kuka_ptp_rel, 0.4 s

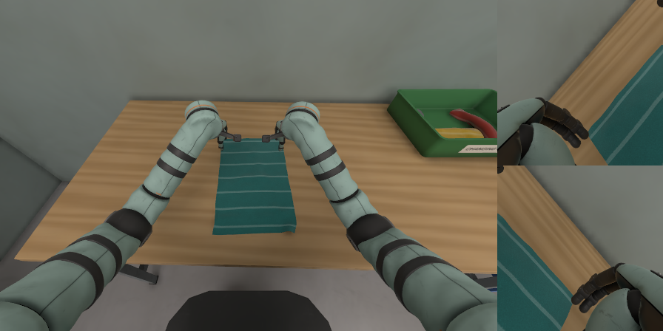R joints 49 14 -18 93 42 -107 64, 604 -104 94, 6 0 -100, 100 3 6, 34, tips 13 16 105, 18 62 105, 4 63 105. L joints 51 14 -21 90 43 -107 65, 607 86 94, 5 0 -100, -100 5 -5, 34, tips 13 -16 104, 18 -63 105, 3 -63 105. Torso joints 225. Base. Head 0 43. Camera 152 0 542, 62 0 -78, 0 -100 0

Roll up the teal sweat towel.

R: PTP_REL {A1 6.86, A2 -0.25, A3 -1.60, A4 -19.14, A5 -2.87, A6 12.99, A7 -5.14}
L: PTP_REL {A1 6.37, A2 -0.56, A3 -1.60, A4 -18.42, A5 -2.50, A6 13.13, A7 -5.75}
L: GRIP(34.0)
